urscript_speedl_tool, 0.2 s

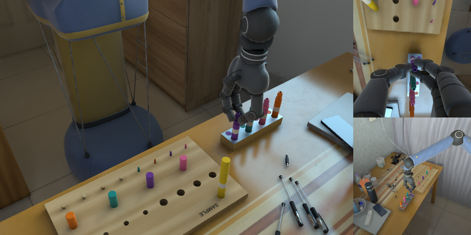R 171 570 696, -4 100 4, -57 -5 82, 0, tips 0 -11 176, 15 13 177, -15 10 177. Base. Camera 686, 0 64 77, 100 0 0

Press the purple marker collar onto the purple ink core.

speedl(in_tool([0.000, 0.002, 0.018, 0.00, 0.00, 0.00]), a=5)
rq_move(255)
set_thumb([0.000, 0.000, 0.000])
set_index([0.000, 0.002, 0.000])
set_middle([0.000, 0.006, -0.001])
set_base([0.000, 0.000, 0.00])
